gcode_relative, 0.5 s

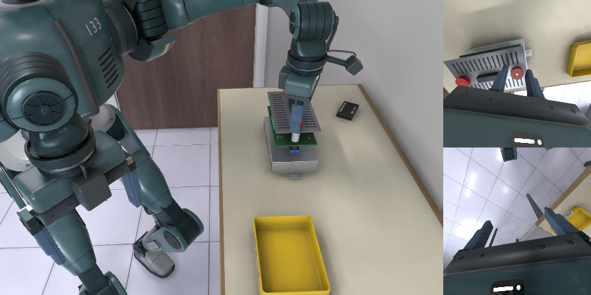R 391 -144 946, 0 0 -100, 0 100 0, 110. L 434 292 888, 1 0 -100, 33 -94 0, 36. Base. Camera 710 -232 1325, -52 54 -66, 74 67 -3

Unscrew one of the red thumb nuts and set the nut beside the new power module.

T2 G91 G1 X0.0 Y0.0 Z-0.7 A0.1 B0.0 C2.0 S0.0
